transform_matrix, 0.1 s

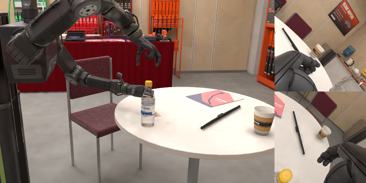R 539 -91 305, 0 0 -100, 99 -14 0, 66, tips 13 -1 105, 20 76 105, 5 79 105, -8 34 56, -18 32 51. L 537 33 132, 15 -99 0, -99 -15 0, 81, tips 13 10 103, 18 -89 104, 3 -90 105, -11 -90 102, -24 -88 86. Camera 364 -1242 552, 11 95 -31, 99 -11 1
right matrix: 0.140 0.990 -0.004 0.539 0.990 -0.140 -0.001 -0.091 -0.002 -0.004 -1.000 0.305; gripper: 0.066; thumb: 0.013 -0.001 0.105; index: 0.020 0.076 0.105; middle: 0.005 0.079 0.105; ring: -0.008 0.034 0.056; little: -0.018 0.032 0.051
left matrix: -0.003 -0.989 0.146 0.537 0.001 -0.146 -0.989 0.033 1.000 -0.003 0.002 0.132; gripper: 0.081; thumb: 0.013 0.010 0.103; index: 0.018 -0.089 0.104; middle: 0.003 -0.090 0.105; ring: -0.011 -0.090 0.102; little: -0.024 -0.088 0.086

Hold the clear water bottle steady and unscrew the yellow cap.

right matrix: 0.153 0.988 -0.004 0.544 0.988 -0.153 -0.001 -0.079 -0.001 -0.004 -1.000 0.294; gripper: 0.047; thumb: 0.013 0.011 0.105; index: 0.020 0.071 0.105; middle: 0.005 0.067 0.105; ring: -0.009 0.034 0.055
left matrix: -0.001 -0.989 0.147 0.544 0.000 -0.147 -0.989 -0.009 1.000 -0.001 0.000 0.114
